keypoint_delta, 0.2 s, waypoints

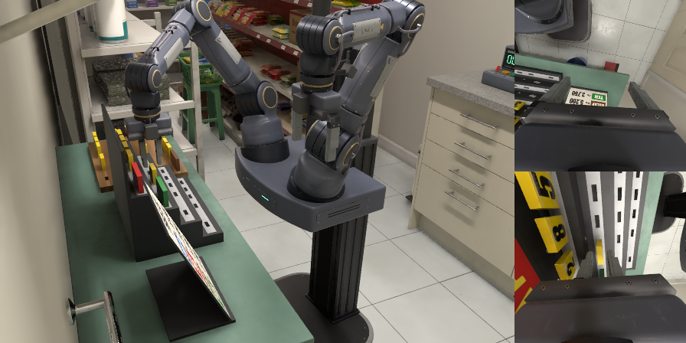R -275 534 1125, 0 100 0, 92 0 40, 26. L 117 393 911, 0 100 0, 49 0 -87, 110. Base. Camera 724, 0 45 89, 100 0 0

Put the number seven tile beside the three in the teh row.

R495489533501500500501499500 L500500500 B500500500
